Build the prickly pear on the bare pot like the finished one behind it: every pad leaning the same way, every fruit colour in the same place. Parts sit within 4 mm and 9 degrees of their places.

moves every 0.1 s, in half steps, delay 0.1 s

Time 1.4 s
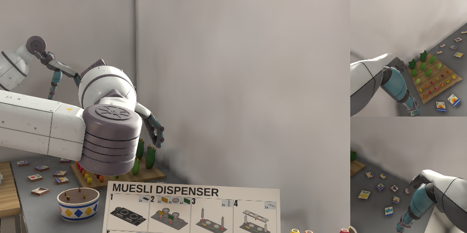C512 R469590556500600500594500535119t521486652i530630654m506630655e468553435 L382572675500600500406500465119t521513652i530370654m506370654e275584632

hold
R502496490
R507488479
R517480457
R525476434
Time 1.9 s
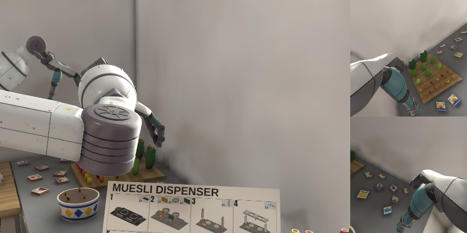C512 R471587551500600500594500535119t521486652i530630654m506630655e469552430 L382572676500600500406500465119t521513652i530370654m506370654e275584632

R533474409500502500500e496482406
R540470390500504500500e489476388
R544468379500506500500e481476378
R545466377500506500500e473476378
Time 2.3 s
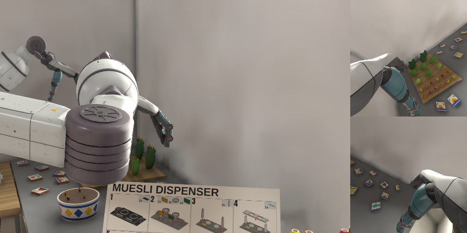C512 R479581529501600500595499532119t521486652i530630654m506630655e466547406 L382572675500600500406500465119t521513652i530370654m506370654e275584632

R547468378500508500500e467478383
R551462379500512498500e462474388
R552462381499516498500e460474397
R554458384499522498500e460472412
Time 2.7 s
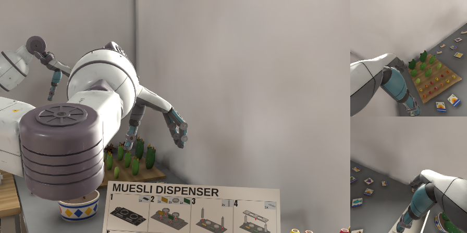C512 R490573502502600501597498524119t521486652i530630654m506630655e458542382 L382572675500600500406500465119t521513652i530370654m506370654e275584632

R556458384499526498500e460474420
R557456386499528496500e460476428
R557454386499528496500e459474432
R555456386499526496500e456476436
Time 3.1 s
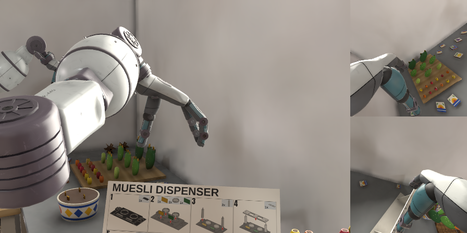C512 R502563477505600500600495505119t521486652i530630654m506630655e449537365 L382572675500600500406500465119t521513652i530370654m506370654e275584632

R556460384499522496500e454480437
R554460382499520496500e450480436
R552464381499518498500e450484442
R550460381499514498500e449482446
